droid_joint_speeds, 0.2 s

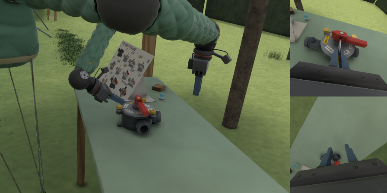R joints 84 90 -96 116 -96 79 81, 568 -611 263, 0 0 -100, -81 -58 0, 40. L joints 83 -16 -130 115 17 -98 -48, 452 -298 121, 82 -28 -50, -32 -95 0, 6. Torso joints 850. Base. Camera -204 -1248 596, 60 72 -36, 79 -61 9

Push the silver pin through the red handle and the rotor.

[0.00, 0.00, 0.00, 0.00, 0.00, 0.01, 0.00, 0.64, -0.08, 0.10, 0.06, -0.01, -0.12, 0.03, -0.17, 1.00, -0.002, 0.000, 0.000, 0.00]
